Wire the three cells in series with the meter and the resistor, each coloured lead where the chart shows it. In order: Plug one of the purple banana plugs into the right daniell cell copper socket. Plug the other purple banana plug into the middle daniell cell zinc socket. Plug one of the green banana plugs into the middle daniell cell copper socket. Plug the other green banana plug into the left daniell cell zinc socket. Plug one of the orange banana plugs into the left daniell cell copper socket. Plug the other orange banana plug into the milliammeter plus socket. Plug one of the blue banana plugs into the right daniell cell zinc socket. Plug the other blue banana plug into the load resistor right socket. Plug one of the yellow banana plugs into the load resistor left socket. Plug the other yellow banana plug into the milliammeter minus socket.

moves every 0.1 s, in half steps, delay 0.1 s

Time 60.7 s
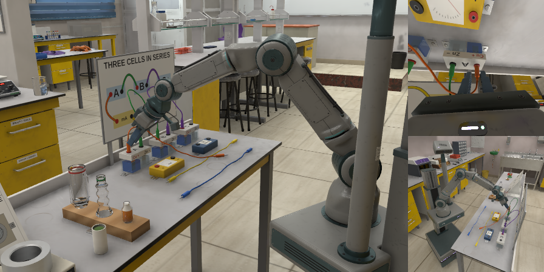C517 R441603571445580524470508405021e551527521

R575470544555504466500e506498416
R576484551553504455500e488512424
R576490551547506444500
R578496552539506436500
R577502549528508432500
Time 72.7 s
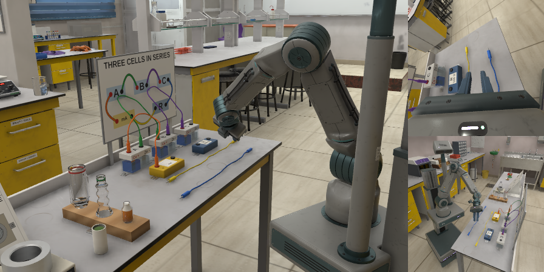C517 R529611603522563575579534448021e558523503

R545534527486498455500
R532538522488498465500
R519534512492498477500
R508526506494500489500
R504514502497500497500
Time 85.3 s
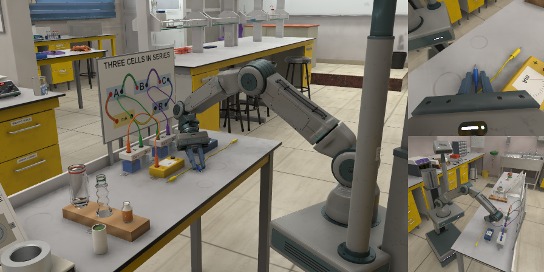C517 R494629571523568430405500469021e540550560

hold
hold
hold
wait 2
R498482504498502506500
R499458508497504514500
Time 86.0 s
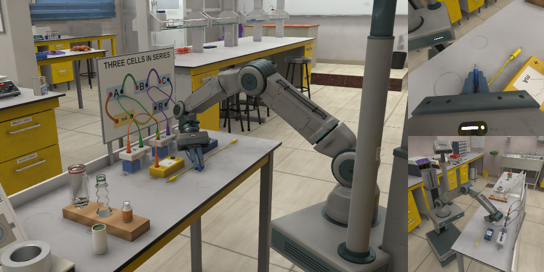C517 R495629572523568430405500469010e540549560

R500436522496508531500
R501430535497512544500
R503436551502514559500
R504446560509516567500
R503458566519518569500e576444494
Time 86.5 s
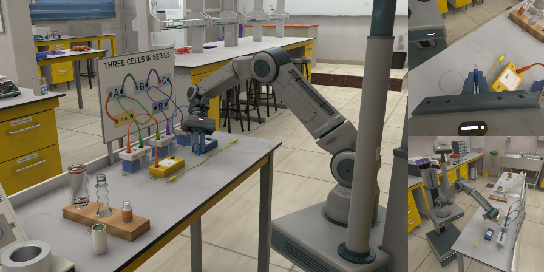C517 R495614580490570429409464477010e557536562

R503468571531518567500e571448486
R506474574542516561500e567450478
R509478577552516554500
R509482577561516542500
R511484578564516533500
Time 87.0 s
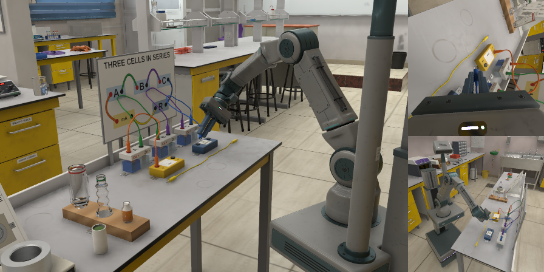C517 R496606599443571459436430469010e574523556

R515486580570516520500
R519492581573516511500
R519494579574516498500
R520500577573516487500
R518508572564514476500
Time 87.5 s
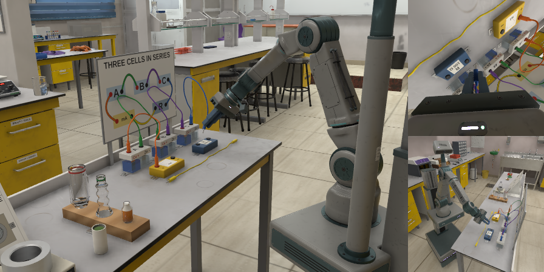C517 R501604620433573514437453438010e581517547

R515516563555514471500
R509526551542512472500
R500534537530508475500
R497532523518504483500
R495524511508502490500
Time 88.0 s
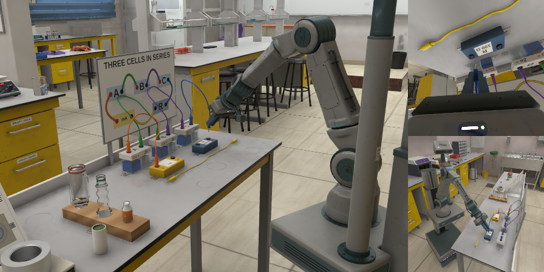C517 R504610633453574548425495434010e573519544

R498514504504502495500
R497510503
hold
hold
hold
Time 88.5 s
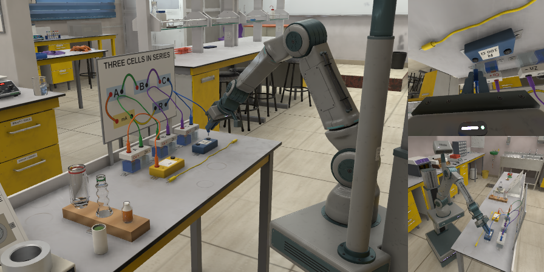C517 R503613634456574551424500435010e571520545

hold
hold
R501504498
R501508498
R501512498
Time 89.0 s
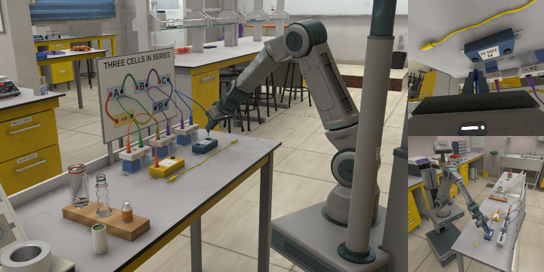C517 R503613634455574551424500434010e571520545

R500512500
R500510500
R500512500
R502520501
R500528500
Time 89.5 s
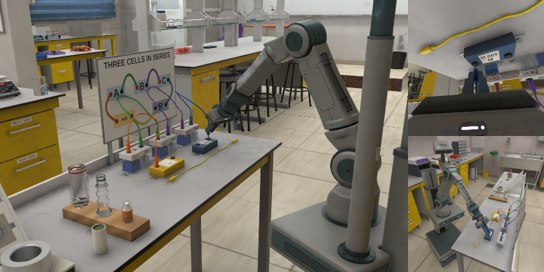C517 R503616634455574551424500435010e571521548

R500530500
R500530500
R500530500
R500530500
R501528498
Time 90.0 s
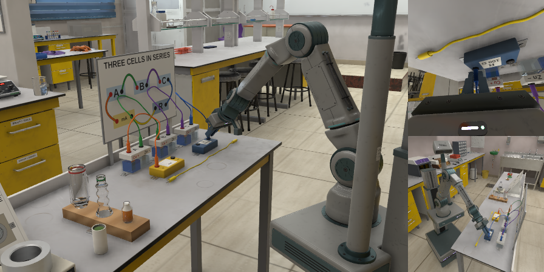C517 R503619634454572552424500434010e574521552

R501522498
R501510498
R501500498
R501496498
hold
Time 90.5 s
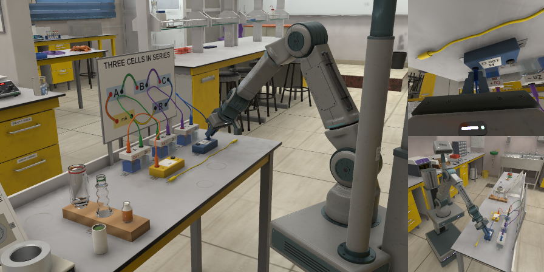C517 R503619634455573551424500435010e572521550

hold
R500498500500500500500
hold
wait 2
R501498498500500500511
hold
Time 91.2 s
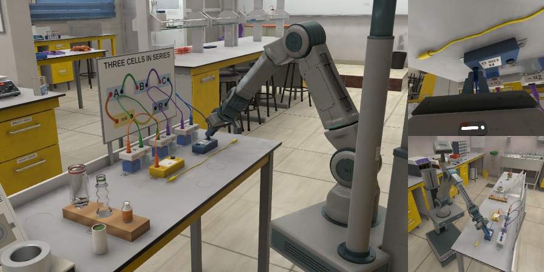C517 R503619634456574551424500435012e571521550

R503498499
hold
R501498498
R506486492501498498500
R516470483504496495500
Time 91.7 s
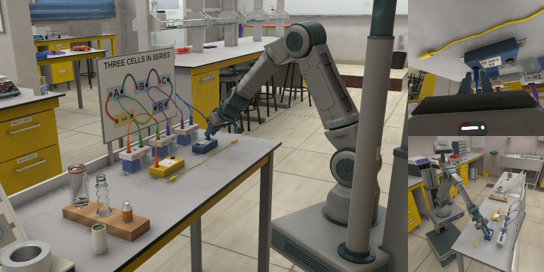C517 R503619634456574551424500434021e572521548

R525458480516488483500
R529456482527480470500
R525464491535474458500e474496427
R523476503538472449500e456508434
R518488509537472442500
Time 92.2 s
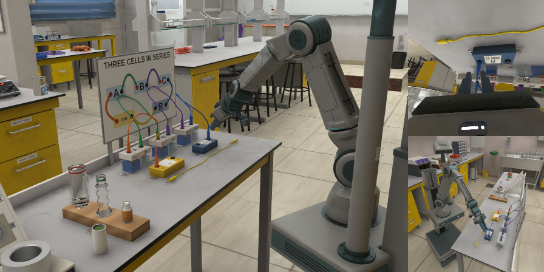C517 R510609630464572559439530426021e568518531

R514490508533472440500
R516492509528472438500
R517494511525472434500
R517500511521472433500
R516502509517474433500
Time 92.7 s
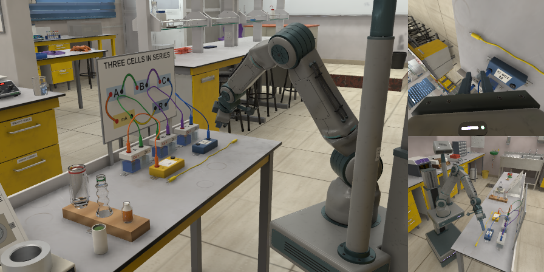C517 R514607632486569571489570430021e552525519

R519506508511476431500
R519508508507476431500
R517510507500476431500
R519512508497478429500e465530505
R519518508492478430500
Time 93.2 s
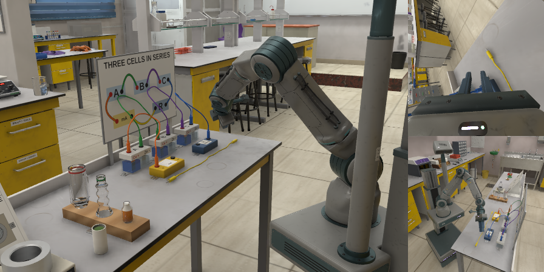C517 R519608634511565575548562438021e542533517

R517522505489480433500
R519524508484482439500
R515528506483484446500
R514536508484486455500
R512540507487490464500
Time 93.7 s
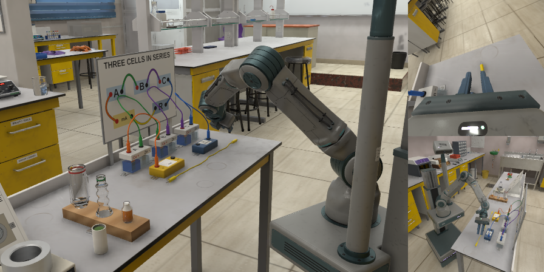C517 R523615636535562571582517445021e536540524

R508536507490494477500
R505526504494496489500
R504514502498498495500
R502508501499498497500
R499506502
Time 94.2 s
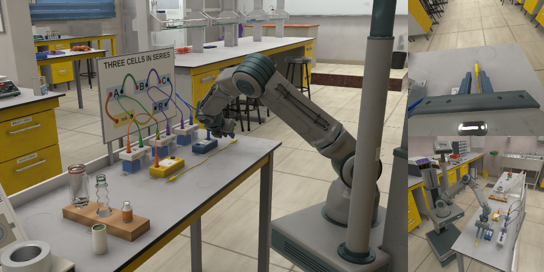C517 R525622637541560569586500448021e533543527

hold
hold
hold
hold
R512506513500502500500
R521516528
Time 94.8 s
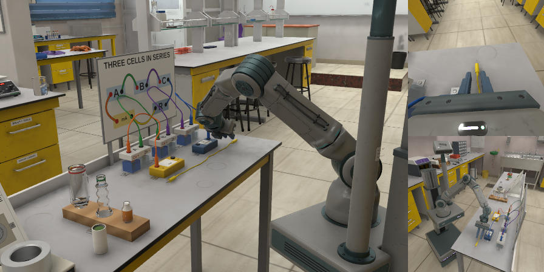C517 R525622638541560568586500449021e533544528

R527524535
R522524531500502500500
R514524519e489518517
R504522510e489516506
R501512503e493508501
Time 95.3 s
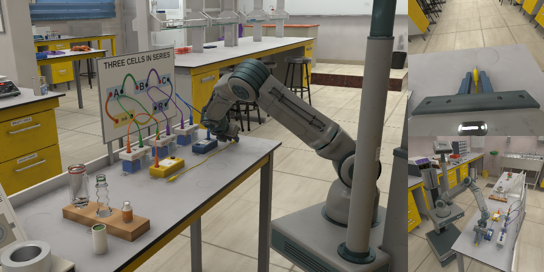C517 R530629644542560568585500447021e530548533

Re497502501
R502500501499500502479
hold
hold
hold
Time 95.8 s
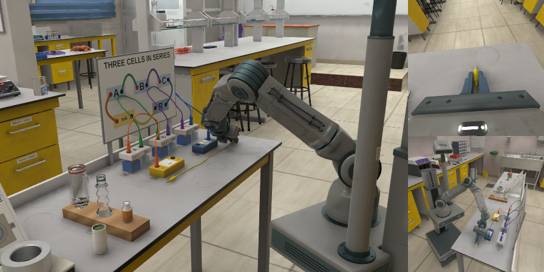C517 R530629645542561568585500447010e530548534

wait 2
R496482498502500505500
R492460494505502513500
R487440490511506526500
R480432485515510538500
R472438480515514554500e536456459
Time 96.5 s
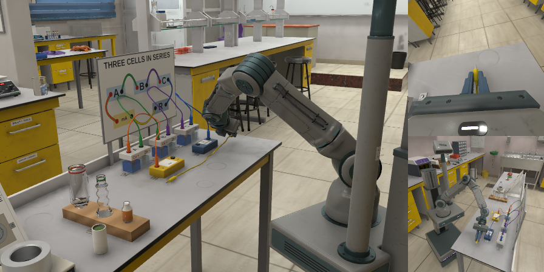C517 R527618643534562571581519445010e536540529

R465448475515516563500
R464460472511518567500
R463466470507518568500
R463472470502520568500
R461478469496522568500
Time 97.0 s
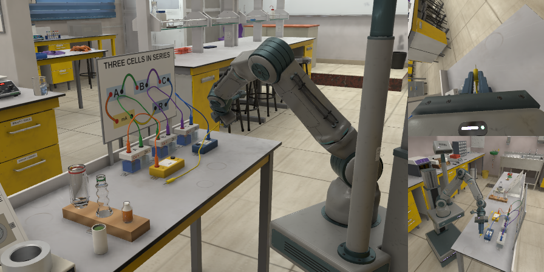C517 R518608636507568573546563437010e546530520

R462482467490522567500
R464482468486524566500
R462486465482524564500
R461488464477526562500
R464492466471528560500
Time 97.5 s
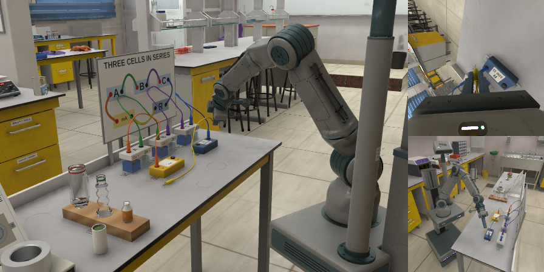C517 R508604627481573566490565425010e559522520

R464494466468528558500
R464500466465528555500
R464504466462528549500
R466510471461528542500
R470516477464526535500
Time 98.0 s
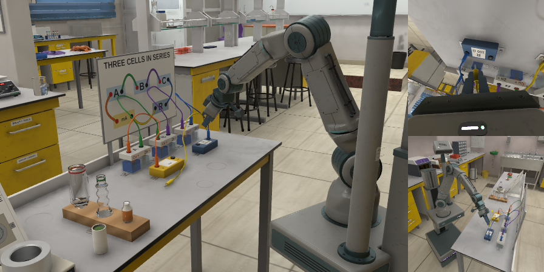C517 R498605618461577550446524419010e569517528

R475526488470520526500
R479534493475514518500
R487532501485510511500e486510523
R493522501491504505500e488506513
R497514501497502503500
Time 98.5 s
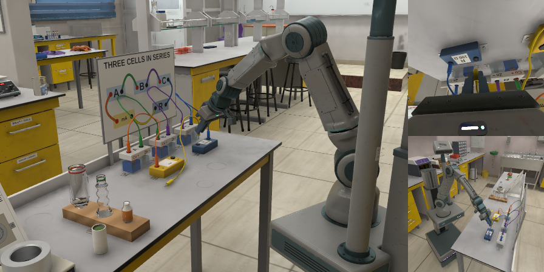C517 R494612617455579540434500425010e567519534

R499508502
hold
hold
hold
hold
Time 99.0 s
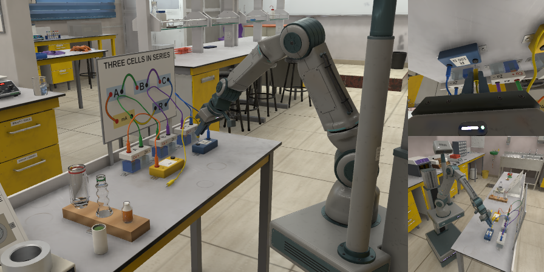C517 R493613617454579540434500425010e567519535

hold
R500506500
R498510499
R498512499
R498510499
R500510500
R502512501
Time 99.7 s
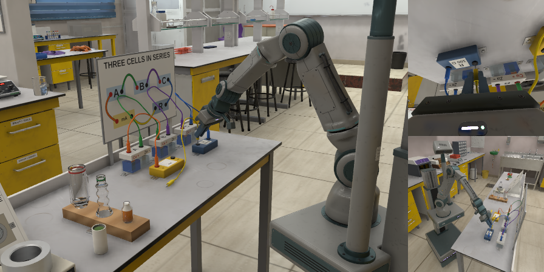C517 R493615617454579540434500425010e566520536

R500520500
R500528500
R500532500
R500530500
R500530500
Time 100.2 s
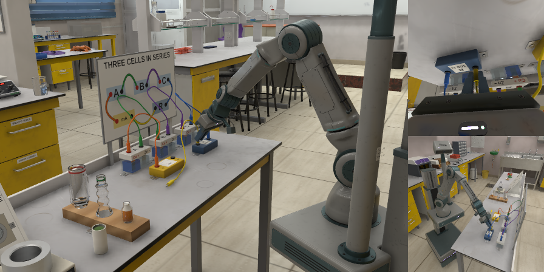C517 R493619617453578541434500425011e566520539

R501528498
hold
R501522498
R501510498
R501498498
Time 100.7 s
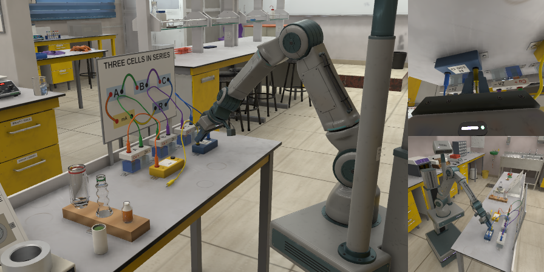C517 R493619617453578542434500425011e566520539

R501496498
hold
hold
hold
hold
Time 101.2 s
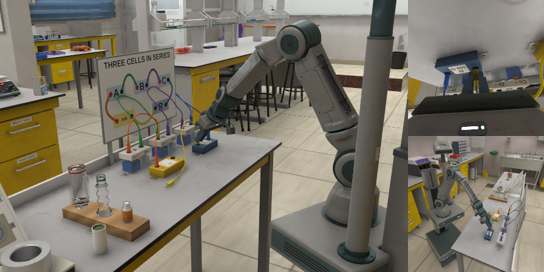C517 R493619617454579540434500425011e565521538

R500500500
hold
hold
hold
R501500498500500500511
R501498498
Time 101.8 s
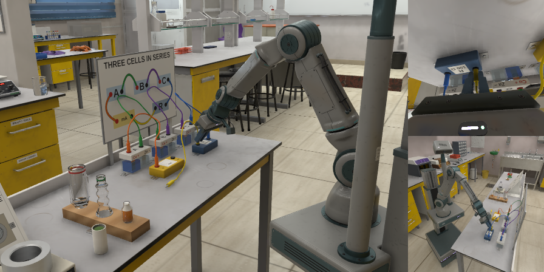C517 R493619617454579540434500425021e565521539

R501496498
R502496501
hold
R507486494497500501500
R515470485496502505500
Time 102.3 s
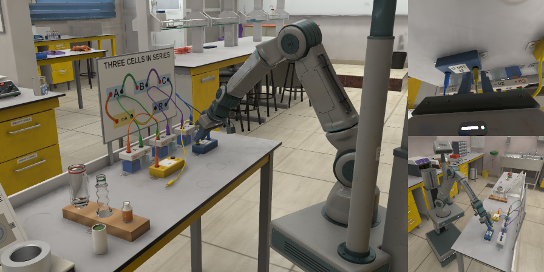C517 R493618616454580540434499425022e566520538

R514454467485506515500
R505450446470512526500
R491458432454516533500
R479474424442518535500
R470486425434518529500
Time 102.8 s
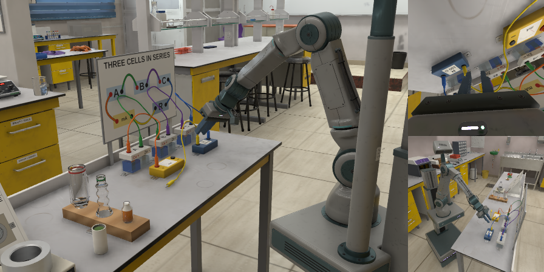C517 R493607602440577522430463439022e579515535

R468490424430516523500
R469494422427514513500
R470498425426514506500
R472504426425514497500
R475508425427512489500
